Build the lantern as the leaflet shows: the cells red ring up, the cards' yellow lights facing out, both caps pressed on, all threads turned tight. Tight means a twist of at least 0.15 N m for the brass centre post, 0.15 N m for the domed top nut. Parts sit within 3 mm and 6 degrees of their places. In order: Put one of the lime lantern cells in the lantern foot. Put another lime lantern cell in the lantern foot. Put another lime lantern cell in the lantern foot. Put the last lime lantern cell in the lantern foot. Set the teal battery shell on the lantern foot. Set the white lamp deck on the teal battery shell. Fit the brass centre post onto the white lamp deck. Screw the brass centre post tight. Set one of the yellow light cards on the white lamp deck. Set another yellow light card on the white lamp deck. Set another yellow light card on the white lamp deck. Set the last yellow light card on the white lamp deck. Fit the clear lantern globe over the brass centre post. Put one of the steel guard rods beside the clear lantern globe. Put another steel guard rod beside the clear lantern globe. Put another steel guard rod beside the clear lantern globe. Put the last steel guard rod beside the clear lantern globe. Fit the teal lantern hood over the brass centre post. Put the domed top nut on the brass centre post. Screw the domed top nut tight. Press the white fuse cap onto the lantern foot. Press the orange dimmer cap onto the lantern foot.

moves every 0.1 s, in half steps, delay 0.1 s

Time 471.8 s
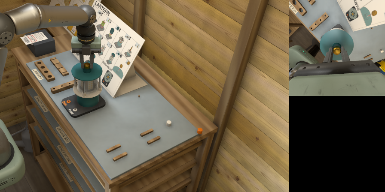C542 R459725542500600500600500499025e405643473

R499502498500614500500e499500503
R499502498500614500500
R499502498500614500500
R499502498500614500500
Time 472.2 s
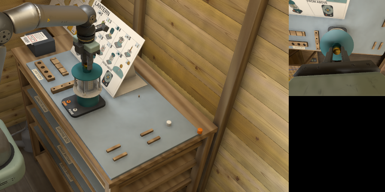C542 R459725542500600500563500422025e403643474

R499502498500614500500
R499502498500612500500
R499502498500612500500
R500502500500614500500
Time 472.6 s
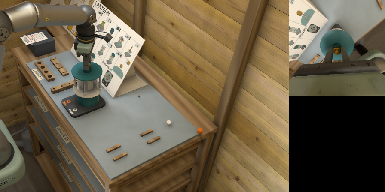C542 R459725541500600500481500402025e402643475

R500502500501614502500
R500500500501614502500
R499502498500614500500
R500502500499616498500
